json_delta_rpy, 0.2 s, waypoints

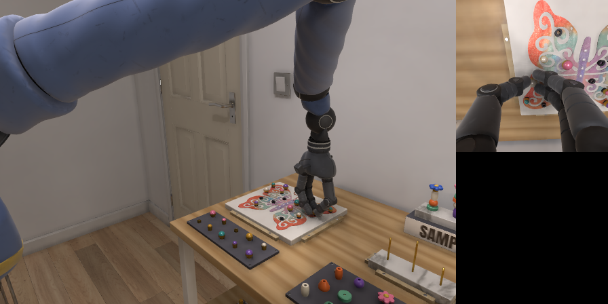R 710 -625 45, 0 1 -100, 53 85 1, 3, tips 0 -13 175, 15 10 176, -15 15 177. Camera -161 -796 512, 84 43 -32, 45 -89 -4

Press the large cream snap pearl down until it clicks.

{"arm": {"position": {"x": -0.4, "y": 0.3, "z": -8.9}, "rotation": {"roll": 0.1, "pitch": 0.1, "yaw": 0.0}, "grip": 0.00, "thumb": {"thumb_x": 0.0, "thumb_y": 2.3, "thumb_z": -0.6}, "index": {"index_x": 0.0, "index_y": -0.4, "index_z": -0.2}, "middle": {"middle_x": 0.0, "middle_y": -4.0, "middle_z": -0.9}}}
